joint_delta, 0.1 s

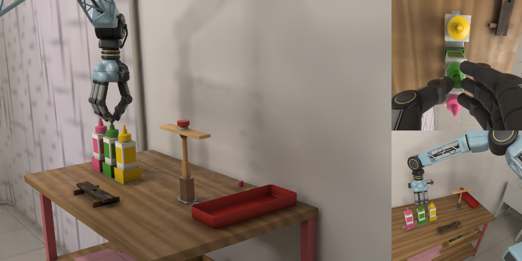R joints -18 57 38 72 -32 63 -131, 692 510 204, -6 1 -100, -99 -13 6, 11, tips 0 -17 176, 30 13 177, 0 17 179, -30 12 177. Torso joints 583. Camera 165 -1229 516, 42 88 -21, 90 -44 -5

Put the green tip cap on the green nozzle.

R500500500502500498501489t500503499i500500500m500494498r500501500
